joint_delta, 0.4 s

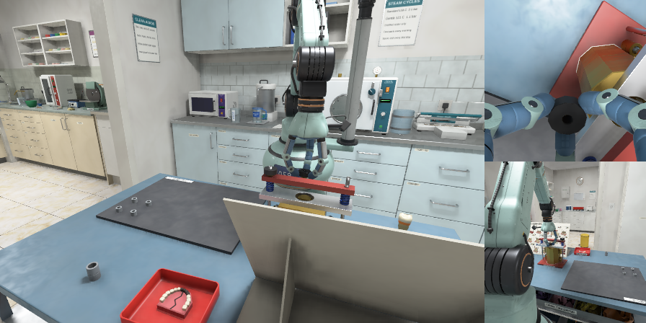R joints -15 23 99 -2 52 17, 483 128 1038, 2 0 -100, 100 -1 2, 25, tips 0 -19 146, 18 11 146, -18 10 146. Torso joints 308. Base. Camera 1071 222 1262, -86 -39 -32, -41 91 0

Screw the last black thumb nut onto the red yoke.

R461532380503590360486t500513494i483490491m516492492 B500500500
